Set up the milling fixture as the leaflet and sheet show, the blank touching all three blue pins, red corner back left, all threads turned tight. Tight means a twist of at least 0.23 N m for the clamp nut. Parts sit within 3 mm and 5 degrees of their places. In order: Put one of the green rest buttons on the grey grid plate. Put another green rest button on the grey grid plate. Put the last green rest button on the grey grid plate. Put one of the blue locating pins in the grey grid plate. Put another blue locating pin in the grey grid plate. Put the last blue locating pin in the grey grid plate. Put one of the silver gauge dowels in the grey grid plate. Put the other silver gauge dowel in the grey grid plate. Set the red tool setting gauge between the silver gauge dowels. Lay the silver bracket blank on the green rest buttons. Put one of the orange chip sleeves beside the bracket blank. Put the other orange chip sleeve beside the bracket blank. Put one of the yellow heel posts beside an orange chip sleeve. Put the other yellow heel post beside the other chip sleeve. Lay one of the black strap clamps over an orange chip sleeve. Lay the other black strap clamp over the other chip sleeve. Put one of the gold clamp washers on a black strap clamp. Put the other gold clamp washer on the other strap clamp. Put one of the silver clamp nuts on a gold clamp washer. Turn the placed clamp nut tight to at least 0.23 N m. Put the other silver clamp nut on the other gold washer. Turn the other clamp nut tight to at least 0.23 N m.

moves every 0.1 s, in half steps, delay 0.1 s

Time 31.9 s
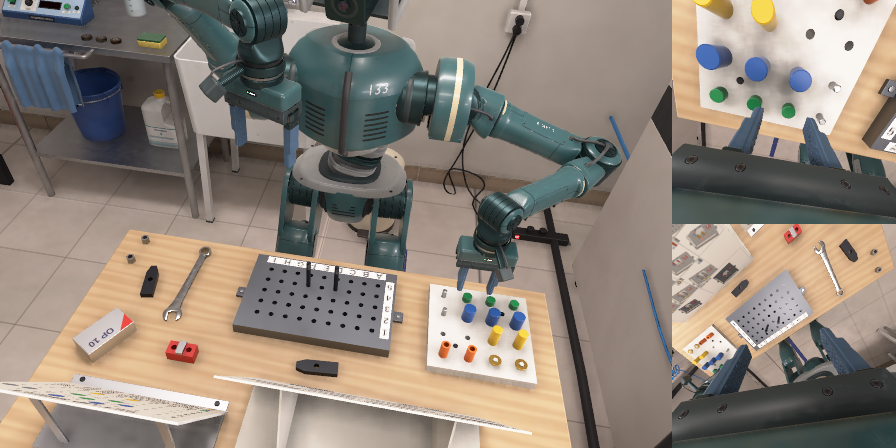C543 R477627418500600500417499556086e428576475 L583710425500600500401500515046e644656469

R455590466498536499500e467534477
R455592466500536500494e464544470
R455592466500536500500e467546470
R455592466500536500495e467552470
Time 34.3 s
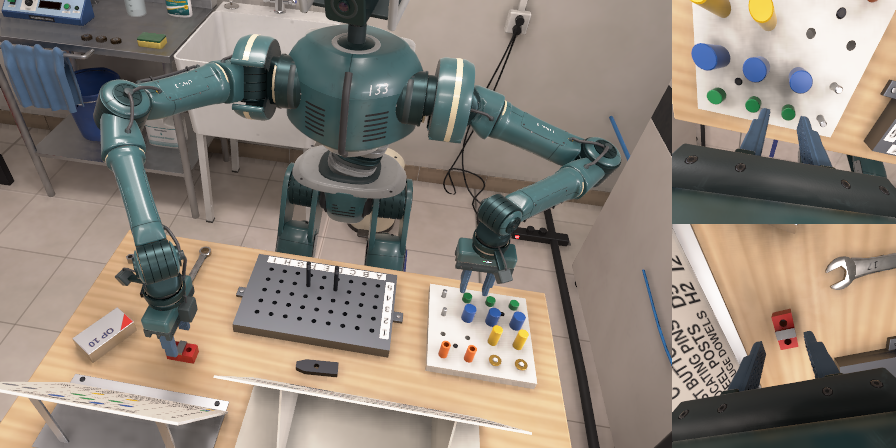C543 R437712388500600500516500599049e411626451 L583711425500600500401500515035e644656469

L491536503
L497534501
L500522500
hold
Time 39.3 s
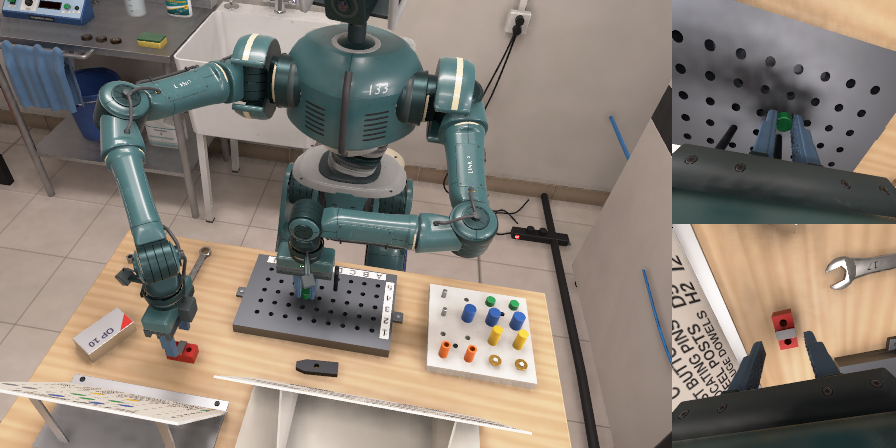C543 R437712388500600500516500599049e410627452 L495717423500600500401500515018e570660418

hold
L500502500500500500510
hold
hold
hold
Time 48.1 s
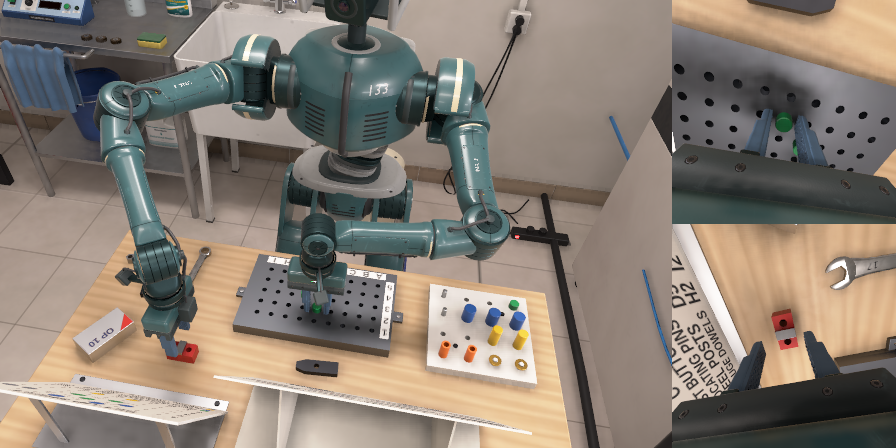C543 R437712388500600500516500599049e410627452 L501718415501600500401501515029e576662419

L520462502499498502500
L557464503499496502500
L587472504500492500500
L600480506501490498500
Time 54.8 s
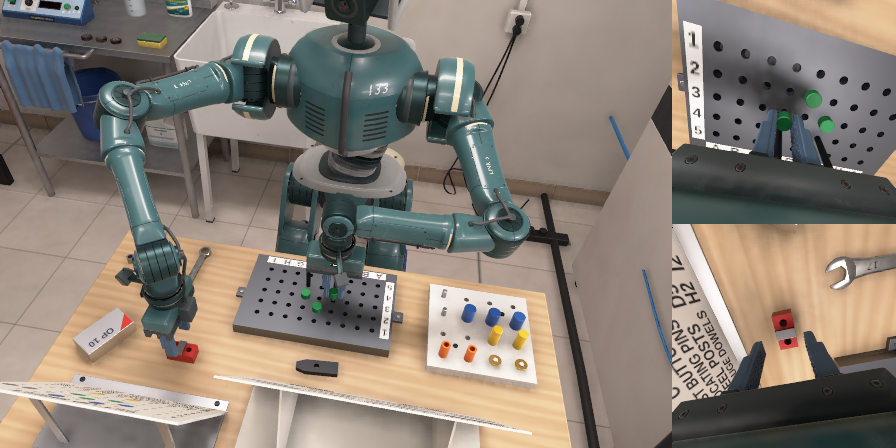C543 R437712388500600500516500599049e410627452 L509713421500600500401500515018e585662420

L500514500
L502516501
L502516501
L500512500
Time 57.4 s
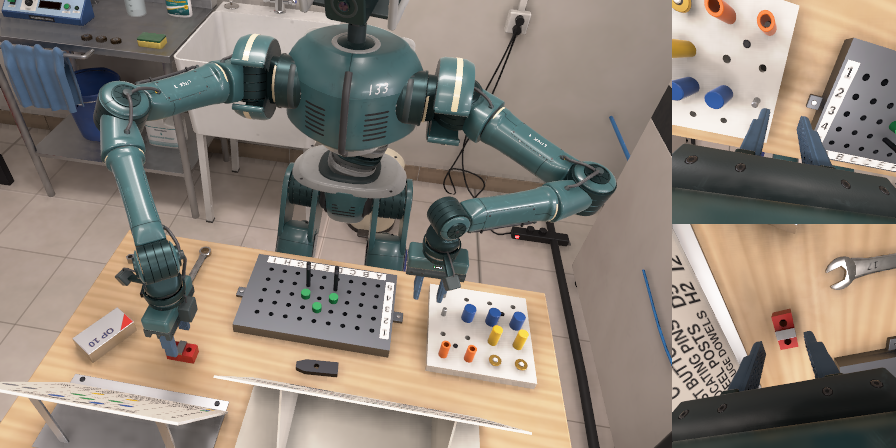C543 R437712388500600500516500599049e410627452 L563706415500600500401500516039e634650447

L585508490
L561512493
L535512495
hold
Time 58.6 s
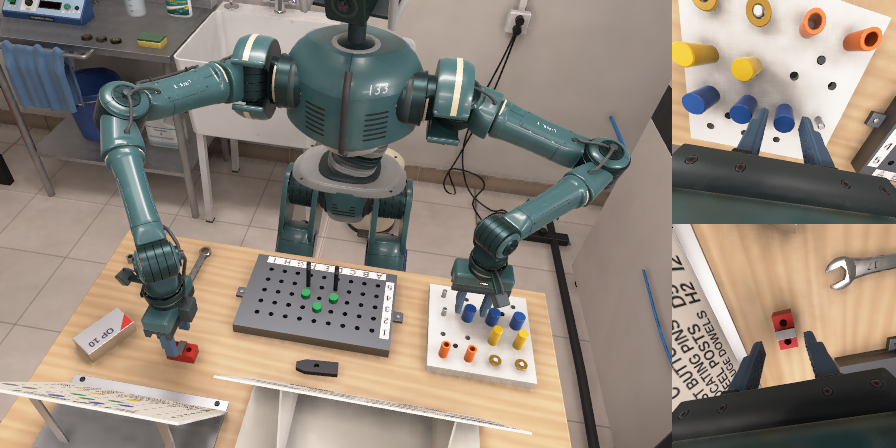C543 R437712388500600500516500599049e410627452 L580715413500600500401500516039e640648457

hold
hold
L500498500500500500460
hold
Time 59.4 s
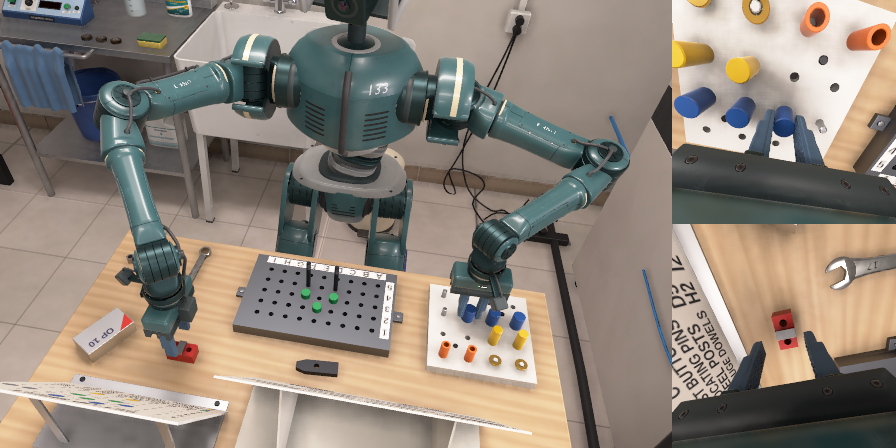C543 R437712388500600500516500599049e410627452 L580716413500600500401500516024e640649457

L500498500
L500484500
L496466499
L476450500
L451444497e481494465
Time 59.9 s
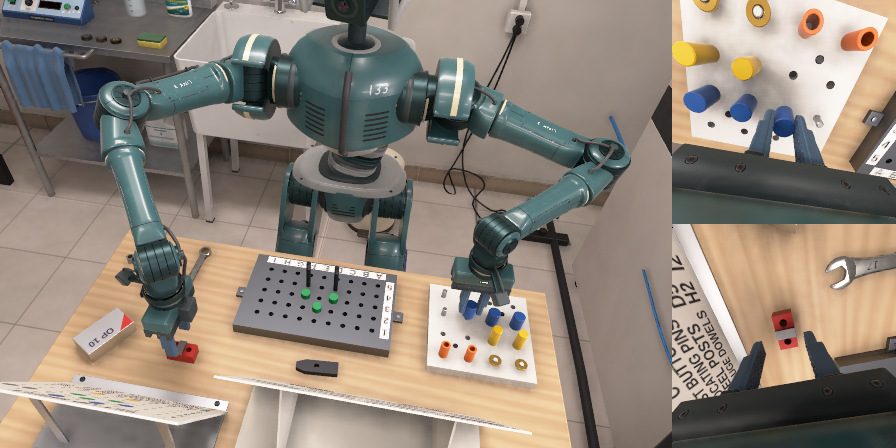C543 R437712388500600500516500599049e410627452 L579712413500600500401500515024e640648457

L423454495e462502439
L401468495e444510422
L394480495
L392486494
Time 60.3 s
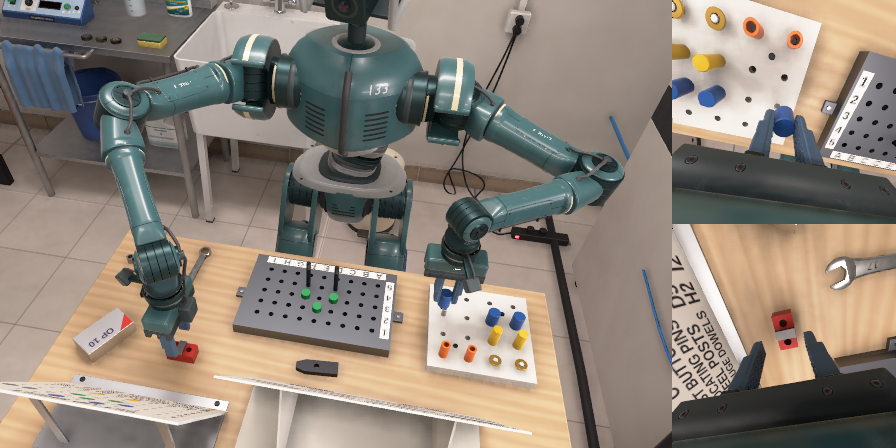C543 R437712388500600500516500599049e410627452 L562703412500600500401500516024e632649445

L392492494
L393496496
L391498495
L392500494
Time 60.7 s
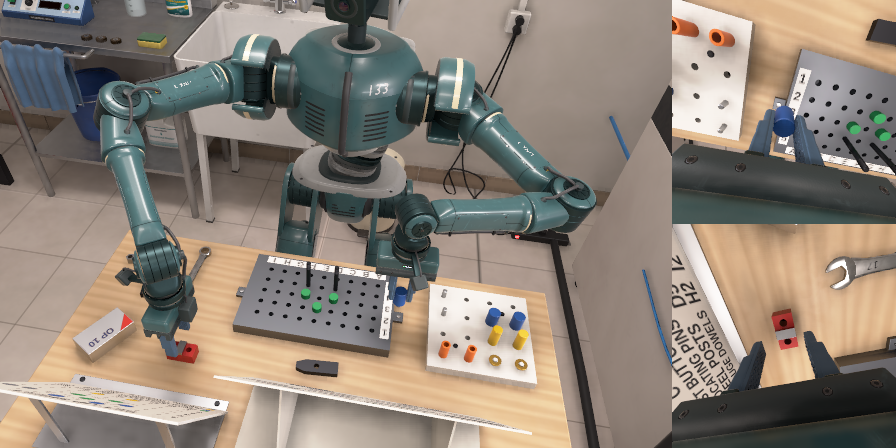C543 R437712388500600500516500599049e410627452 L536701411501600500401501515024e609653426

L392504494
L394506495
L394510495
L394512495
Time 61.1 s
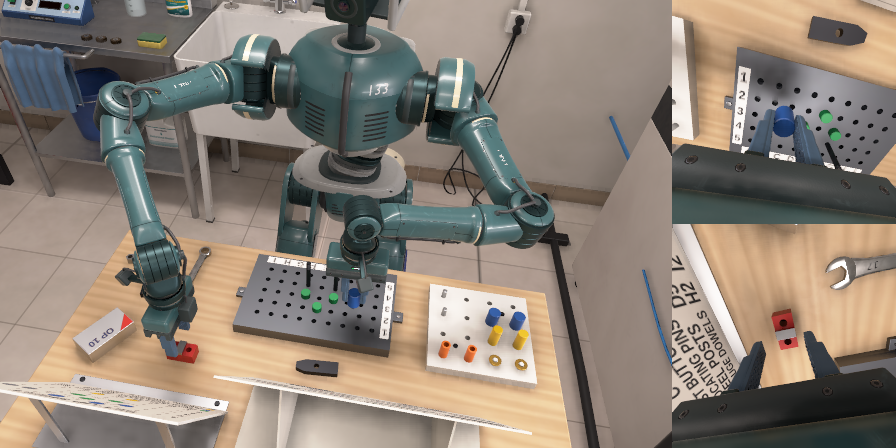C543 R437712388500600500516500599049e410627452 L516702410501600500401501515024e593654420

L399518495
L410524496
L433526498
L461526497
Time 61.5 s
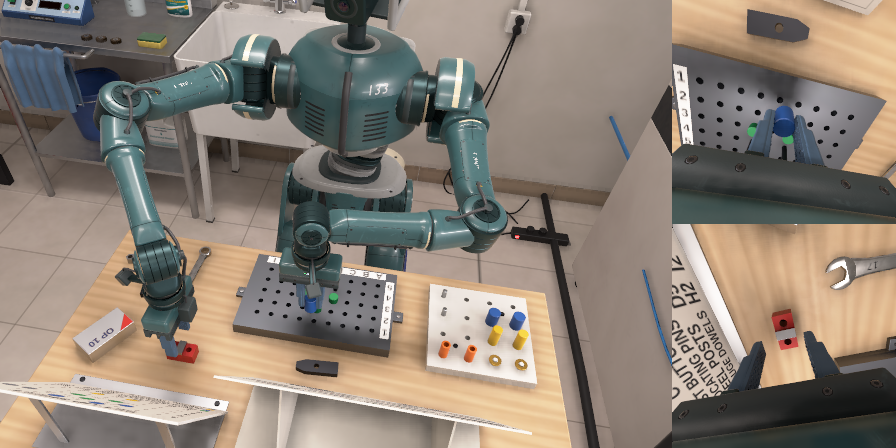C543 R437712388500600500516500599049e410627452 L496707409501600500401501516024e572656417

L482516497
L496506499
hold
hold
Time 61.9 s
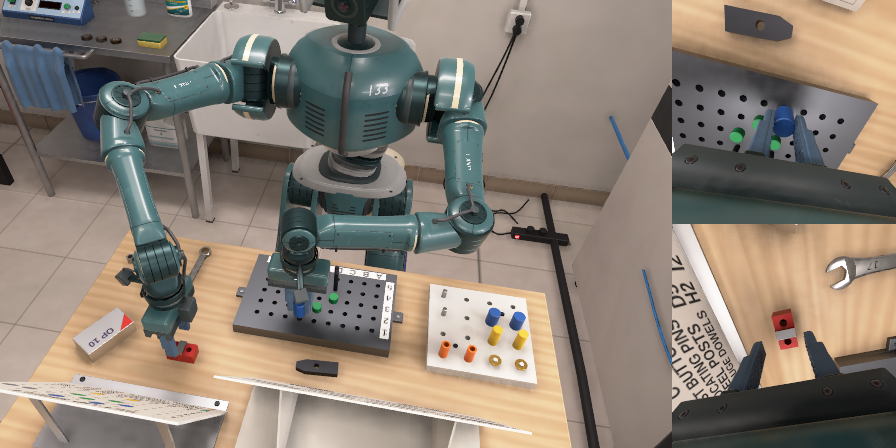C543 R437712388500600500516500599049e410627452 L492710409500600500401500516024e567657418

hold
L500502500
L500506500
L500510500
L500510500
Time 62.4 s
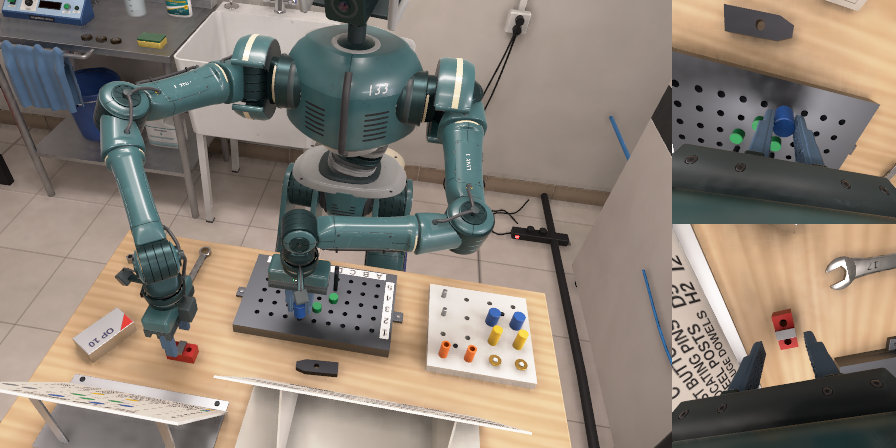C543 R437712388500600500516500599049e410627452 L492711409500600500401500516024e567658418

L500514500
L501516498
L501516498
L500512500
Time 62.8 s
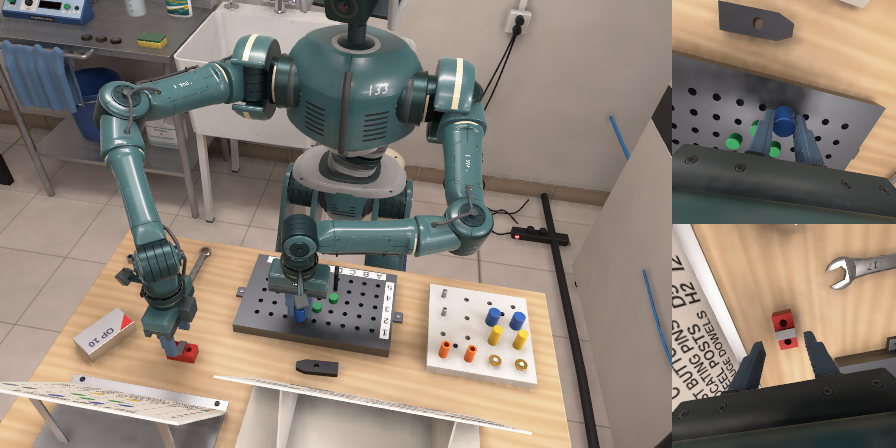C543 R437712388500600500516500599049e410627452 L492714408500600500401500516024e567659418

hold
L500502500
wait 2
L500504500500500500510
hold
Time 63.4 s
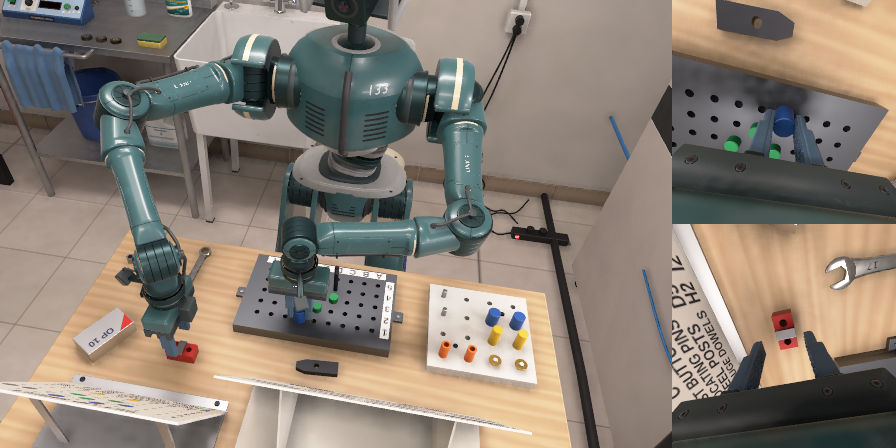C543 R437712388500600500516500599049e410627452 L492715408500600500401500516025e567659418

hold
L500498500
L500488500
L500472500
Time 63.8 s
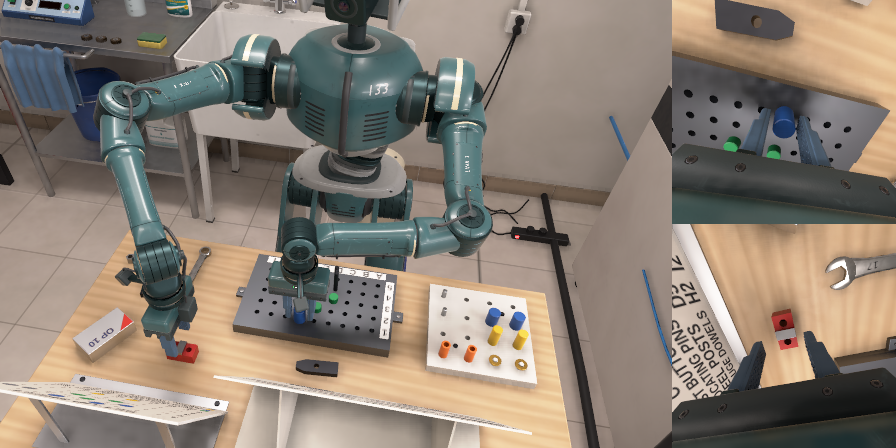C543 R437712388500600500516500599049e410627452 L492715408500600500401500516034e567659418

L510458500
L529450501500498500500
L555454502500496500500
L584468502500496500500
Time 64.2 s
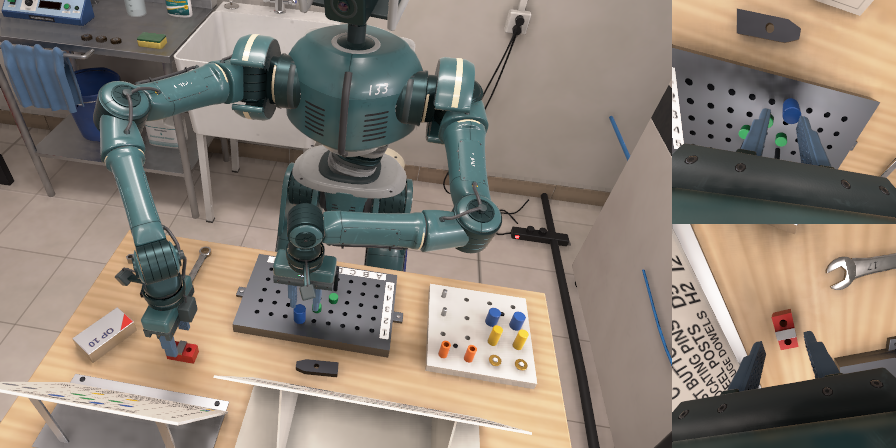C543 R437712388500600500516500599049e410627452 L496706409500600500401500515034e570656417

L603482503500496500500
L610490503501494498500
L608494502501494498503
L608498502501496498500
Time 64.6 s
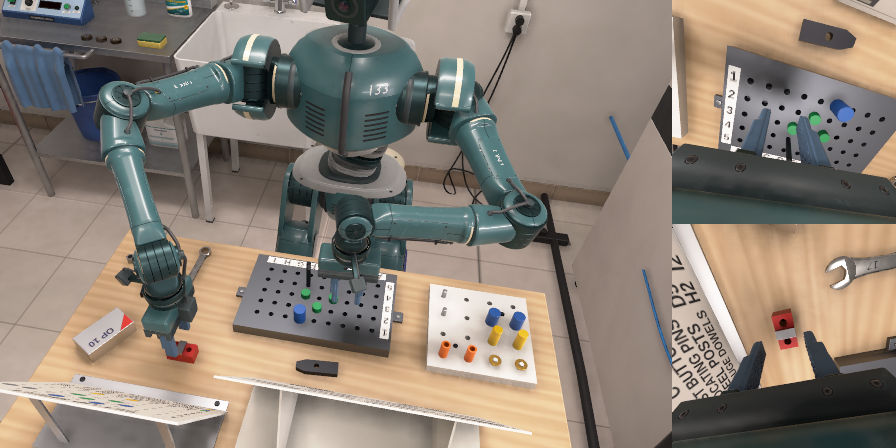C543 R437712388500600500516500599049e410627452 L518702409500600499401500511034e590654419

L610500503502496501500
L610502503502494501500
L610504503501494498500
L607506504501494498500
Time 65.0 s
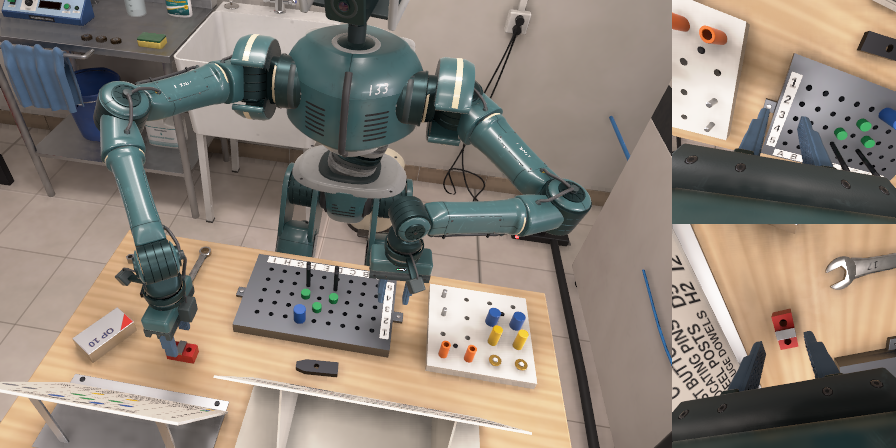C543 R437712388500600500516500599049e410627452 L541702410499600500400499507037e612652427

L608506502
L608508502500496500500
L610508503498494499503
L607510504499494497500
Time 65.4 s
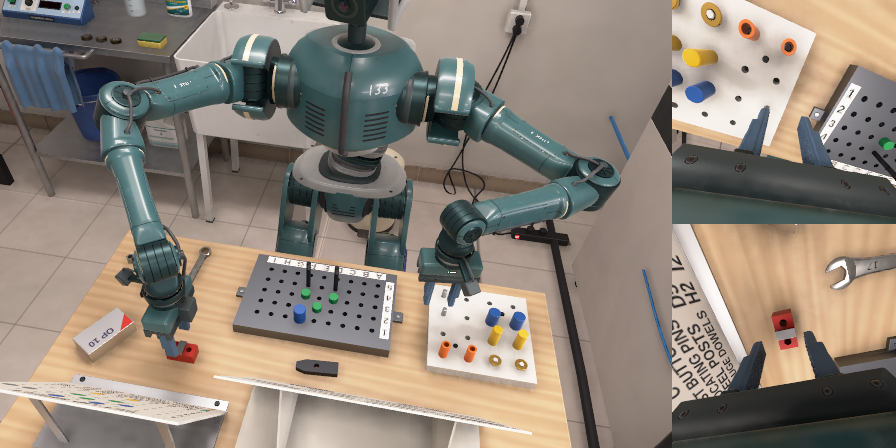C543 R437712388500600500516500599049e410627452 L564704410499600500400499504037e630650442

L605512503501494498500
L604516501
L587518502500496500500
L559518502
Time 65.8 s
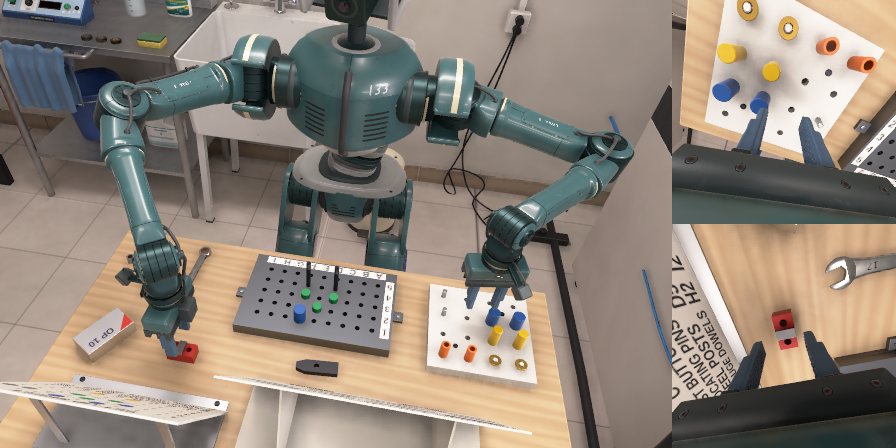C543 R437712388500600500516500599049e410627452 L588707411500600500400500500040e643645462

L533514501
hold
L503502499
hold
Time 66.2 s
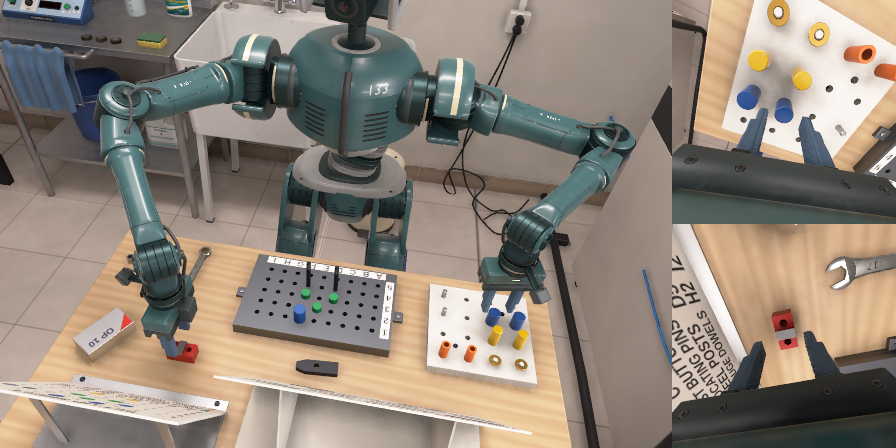C543 R437712388500600500516500599049e410627452 L592709411500600500400500499040e644644465

hold
L498516499
L498530499500498500500
L500536500
L501532498
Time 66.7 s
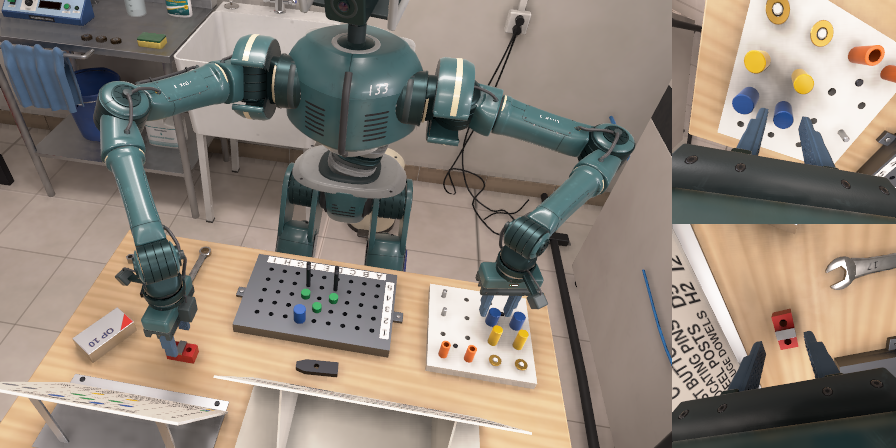C543 R437712388500600500516500599049e410627452 L592713411500600500400500498040e644645464

L500520500
L500506500
hold
L500500500500500500460
hold
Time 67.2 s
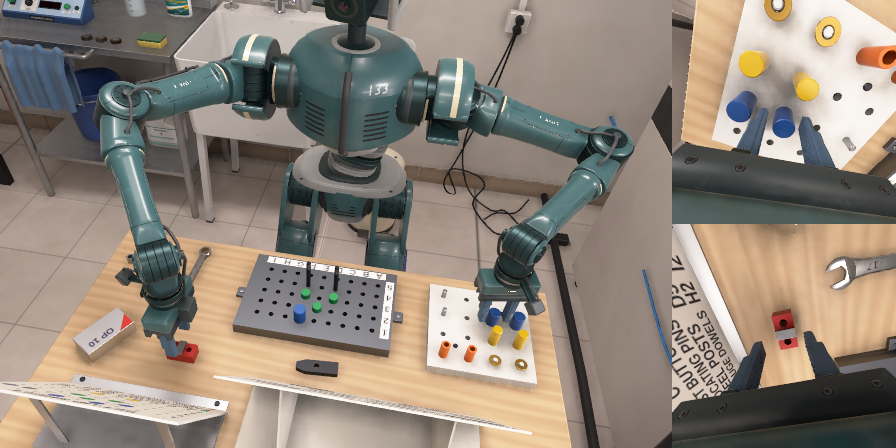C543 R437712388500600500516500599049e410627452 L592716411500600500400500498040e644646464

hold
hold
hold
hold
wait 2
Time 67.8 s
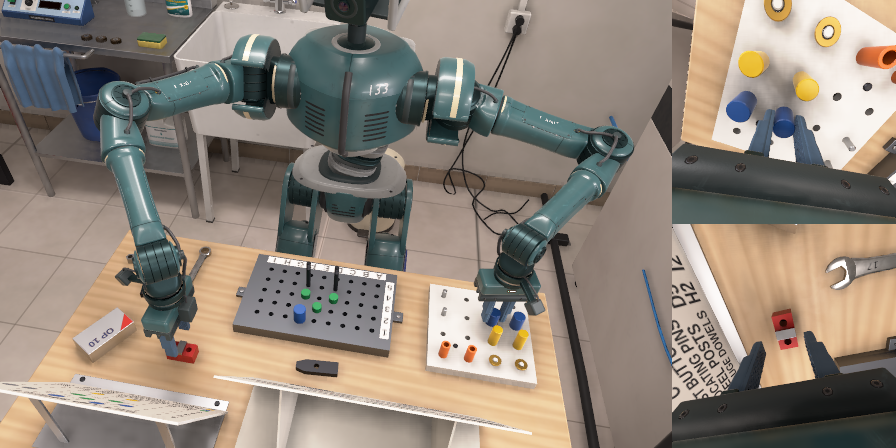C543 R437712388500600500516500599049e410627452 L592716411500600500400500498024e644646464

L500496500
L500482500
L494464501
L464460499500502500500
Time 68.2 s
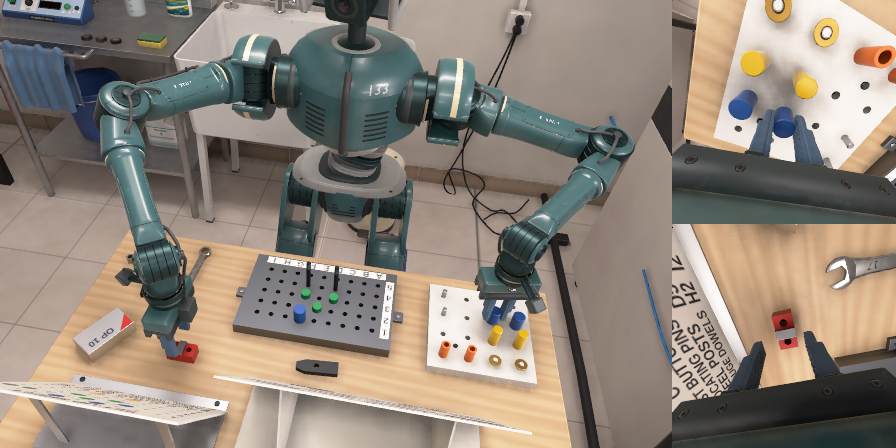C543 R437712388500600500516500599049e410627452 L592714411500600500400500498024e644645464

L427464496500504500500
L401476492500506500500e459514425
L391484492500506500500e449520419
L388490493500508500500e437524415
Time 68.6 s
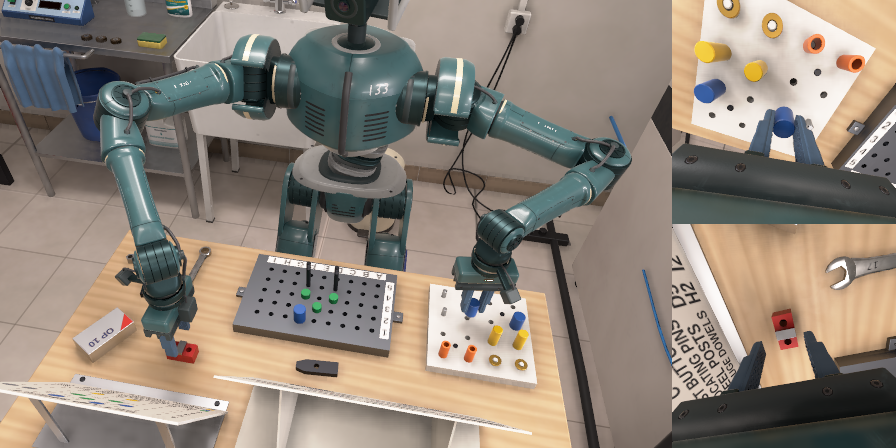C543 R437712388500600500516500599049e410627452 L576708410500600500400500502024e639647455

L387494495500508500500
L388496493500506500500
L385496493499506502500
L387498495499506502500
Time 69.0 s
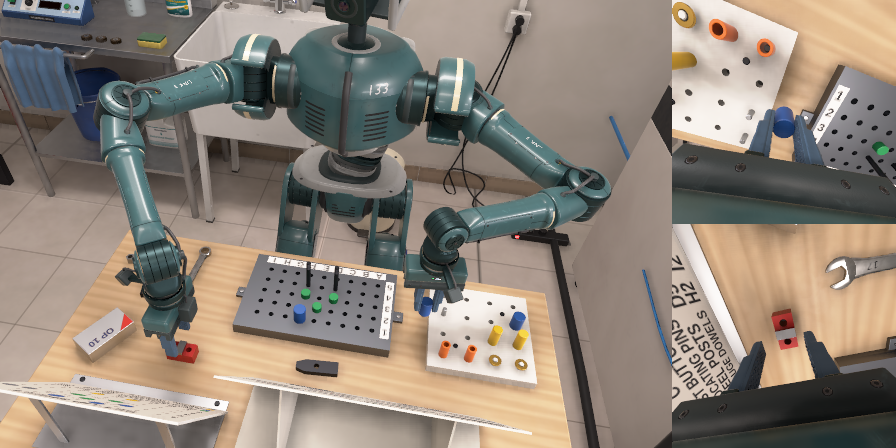C543 R437712388500600500516500599049e410627452 L552706409501600500400501507024e625652437

L385498493500506500500
L387500495500506500500
L388502493501506503500
L391506495501506503500
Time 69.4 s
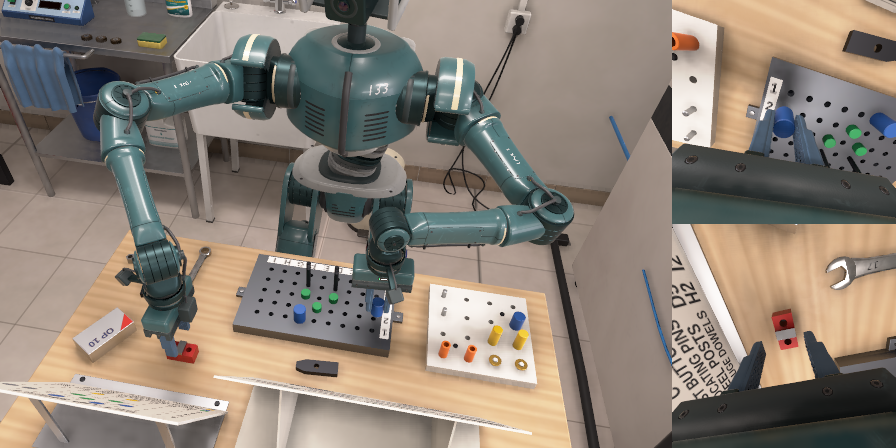C543 R437712388500600500516500599049e410627452 L528706407500600500401500511024e604656424

L399510495500506500500
L422514497500506500500
L449514496499504502500
L477508498
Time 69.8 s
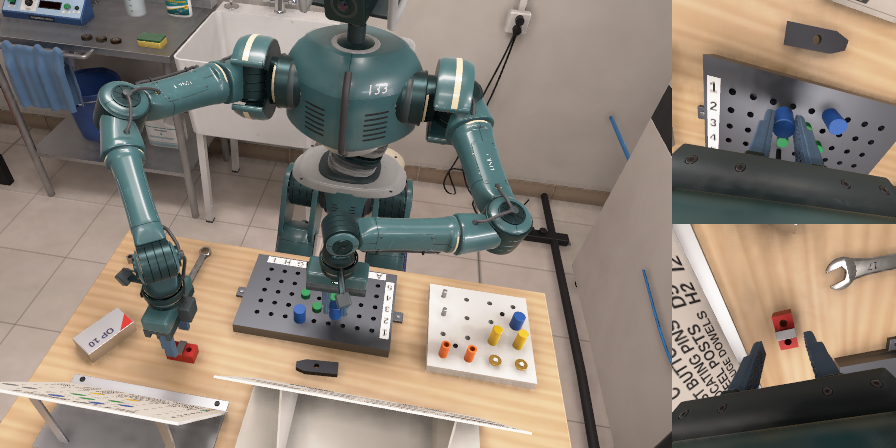C543 R437712388500600500516500599049e410627452 L509709406500600501401500515024e584657418

L493502500
hold
hold
L501504498
L499508497
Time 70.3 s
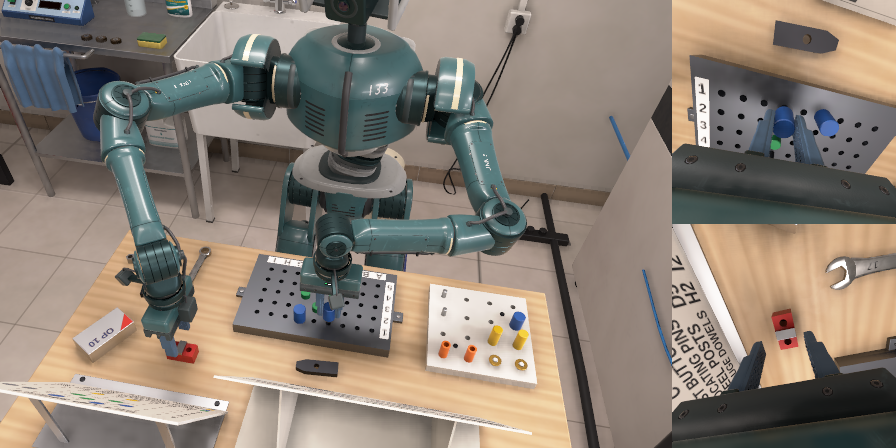C543 R437712388500600500516500599049e410627452 L507710406500600500401500515024e581658418

L498510499
L498512499
L500514500
L500516500
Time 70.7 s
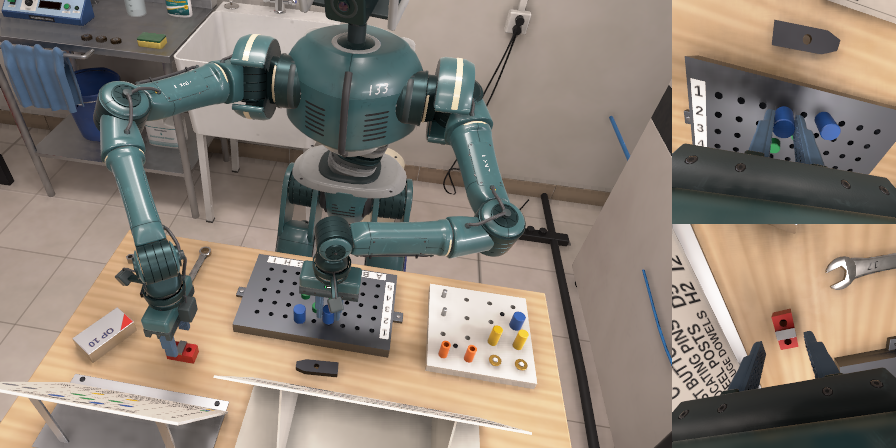C543 R437712388500600500516500599049e410627452 L507712406500600500401500515024e581659418

L500514500
L500512500
hold
hold
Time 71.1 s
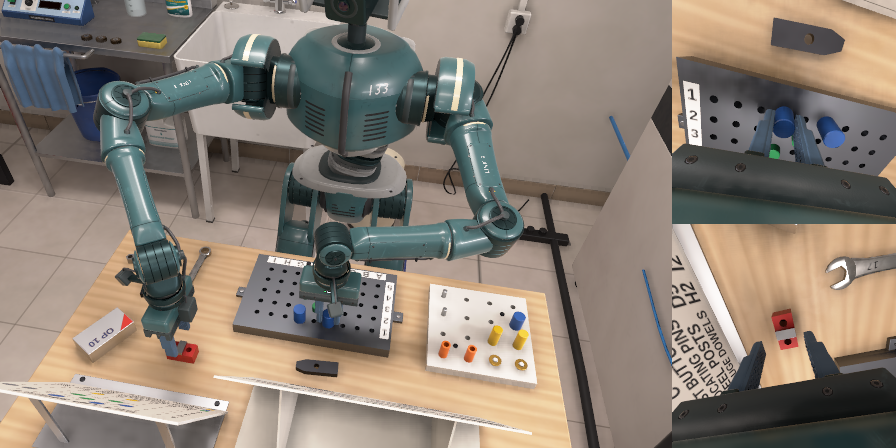C543 R437712388500600500516500599049e410627452 L507715406500600500401500515024e581660419

hold
L500504500500500500510
hold
hold
hold
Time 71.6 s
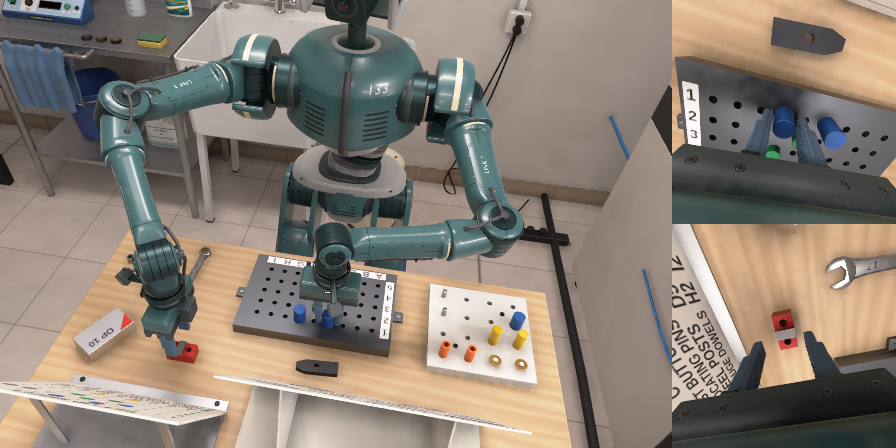C543 R437712388500600500516500599049e410627452 L507715406500600500401500515034e581660419

L500490500
L500472500
L509456501
L523444502500498500500
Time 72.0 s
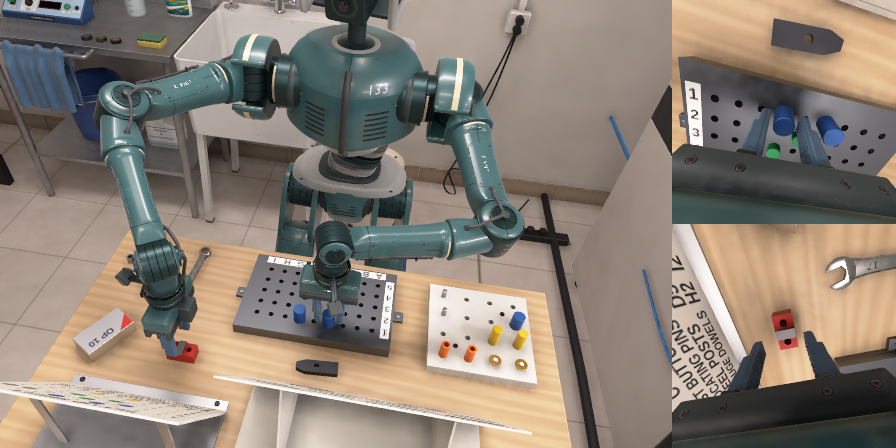C543 R437712388500600500516500599049e410627452 L507713406500600500401500515034e581659419

L550446501500494500500
L579462501501492498500
L598478502501490498500
L605486503500490500500
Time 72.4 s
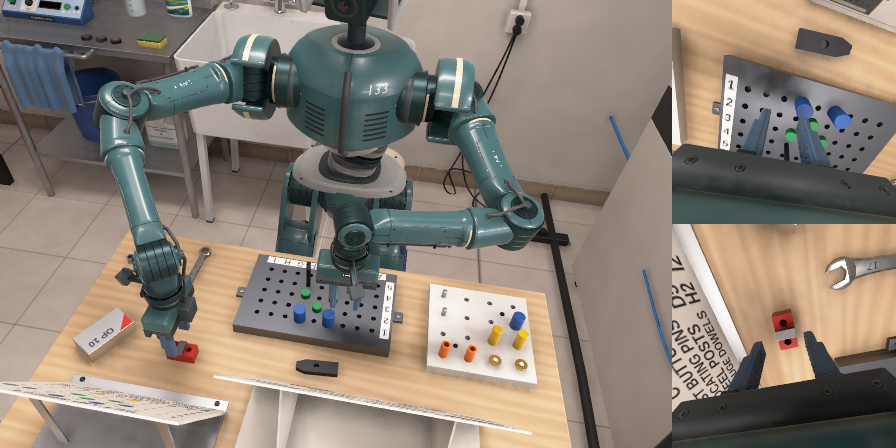C543 R437712388500600500516500599049e410627452 L517703406500600500401500512034e591654419

L607494504500490500503
L609498505501488498500
L607500504501488498500
L607502504500490500500
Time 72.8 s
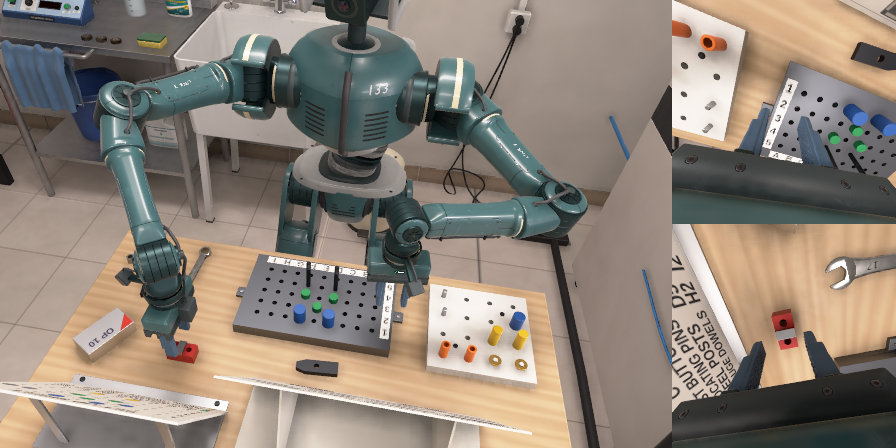C543 R437712388500600500516500599049e410627452 L540701407500600500400500504037e612652428

L607506504500490500500
L607508504501490498500
L605508503501490498500
L607508504500488500500
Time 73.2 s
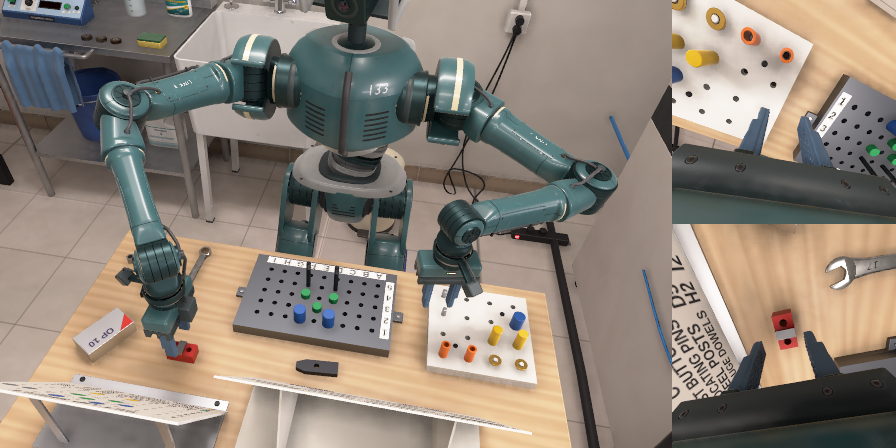C543 R437712388500600500516500599049e410627452 L562702408500600500400500496037e630650442

L607510504500488500503
L607514504500490500500
L603516503500490500500
L600518504501490498500
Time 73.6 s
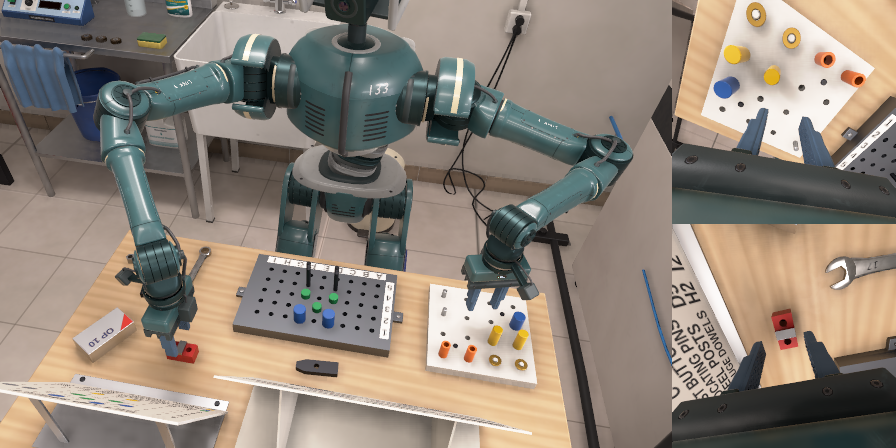C543 R437712388500600500516500599049e410627452 L585704409499600500401499488040e642645459

L585518503501492498500
L558520501500494500500
L532514500
L513506502
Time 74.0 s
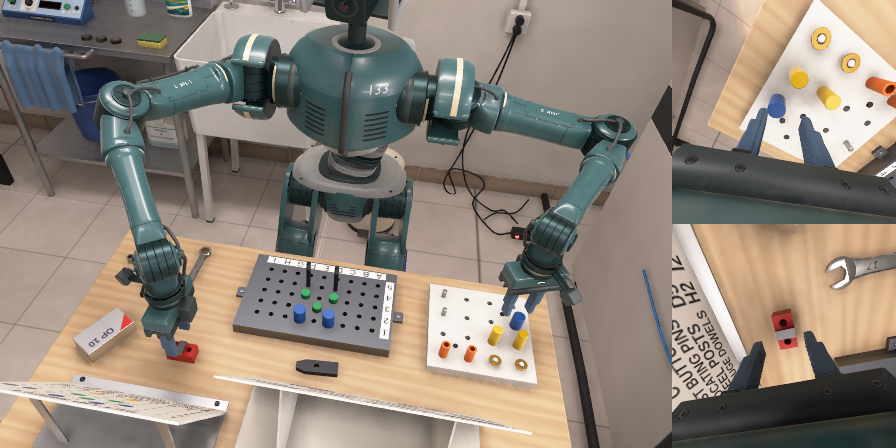C543 R437712388500600500516500599049e410627452 L603708409499600500402499482040e646642470

hold
L500500500
hold
L498510499
